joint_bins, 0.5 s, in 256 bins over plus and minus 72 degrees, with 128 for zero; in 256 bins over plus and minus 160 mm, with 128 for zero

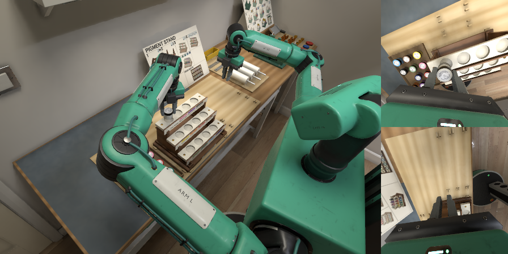R joints 113 83 -95 113 -80 105 -48, 451 -481 219, 0 1 -100, -98 20 0, 14. L joints 108 -1 -95 76 109 -89 35, 560 -136 212, -1 1 -100, -66 -75 -1, 37. Torso joints 542. Camera 217 407 832, 27 -62 -74, -87 -48 8

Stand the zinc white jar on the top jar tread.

128 128 128 128 128 128 128 32 126 126 127 127 127 129 128 62 128
